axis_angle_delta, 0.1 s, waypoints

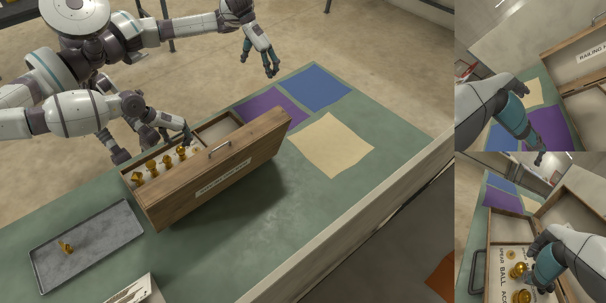R 669 -20 137, 2 -1 -100, 73 68 1, 36, tips 21 30 154, 30 85 155, 6 86 154. L 752 370 308, 0 0 -100, -100 0 0, 119, tips 22 14 152, 30 -130 154, 6 -130 154. Base. Camera 1358 -429 1056, -43 43 -79, 74 67 -4

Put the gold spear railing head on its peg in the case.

right position: -0.1 -3.5 1.1; rotation: -0.51 -0.34 -0.79 0.4; gripper: 2.8; thumb: 0.0 0.5 0.0; index: 0.0 -0.4 0.0; middle: 0.0 -0.5 0.0
left position: 0.0 -0.1 0.1; rotation: 0.97 -0.23 0.06 0.1
base: 0.0 0.0 0.0
